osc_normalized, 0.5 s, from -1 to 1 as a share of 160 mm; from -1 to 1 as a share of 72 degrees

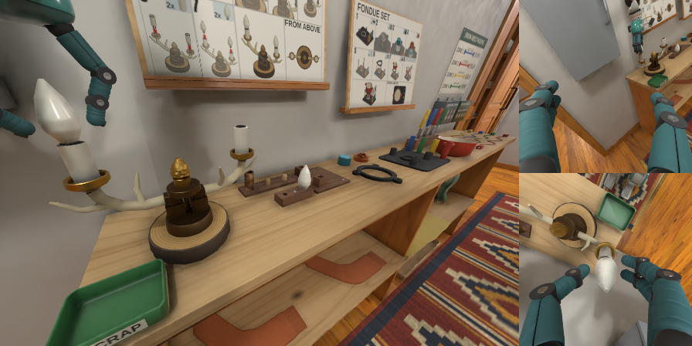R 477 52 1047, 0 0 -100, -49 87 1, 44, tips 0 -31 145, 12 30 147, -12 30 146. L 169 443 1155, 88 -43 -20, -47 -78 -41, 126, tips 0 75 145, 12 -74 147, -12 -74 147. Base. Head -29 25. Camera 188 -45 1071, 79 -45 -42, -49 -87 0

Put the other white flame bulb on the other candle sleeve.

[-0.001, -0.001, 0.071, -0.001, 0.001, 0.007, 0.19, 0.000, -0.020, 0.000, 0.000, 0.013, 0.001, 0.000, 0.018, 0.000, 0.000, 0.000, 0.000, 0.000, 0.000, 0.000, -1.00, 0.000, 0.000, 0.000, 0.000, 0.000, 0.000, 0.000, 0.000, 0.000, 0.000, 0.000, 0.000, 0.000, 0.000]
